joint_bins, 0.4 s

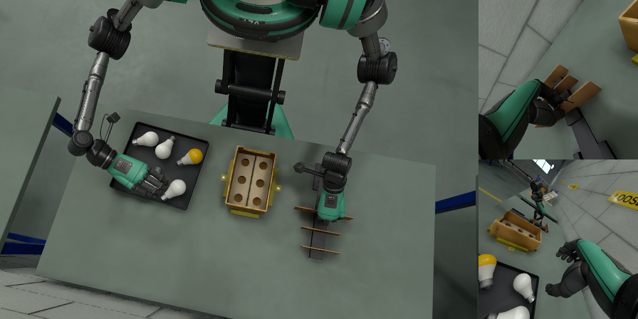R joints 26 42 -20 83 100 -72 -70, 492 -203 1030, 10 36 -93, 24 89 37, 64, tips 15 7 125, 21 86 126, 4 87 125, -12 87 122, -28 89 109. L joints 0 33 -12 103 9 -62 18, 465 318 902, 0 22 -98, -100 0 0, 0, tips 15 -40 124, 24 -54 126, 6 -54 125, -10 -40 65, -21 -39 59. Torso joints 417. Base. Camera 651 85 1941, -28 -6 -96, -20 98 -1

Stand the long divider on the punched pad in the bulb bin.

128 128 128 128 128 128 128 170 128 128 128 128 128 128 128 128 128 128 128 128 128 128 128 129 129 129 132 130 123 127 0 128 126 127 127 130 127 127 130 127 128 128 126 128 128 127 128 128 128 128
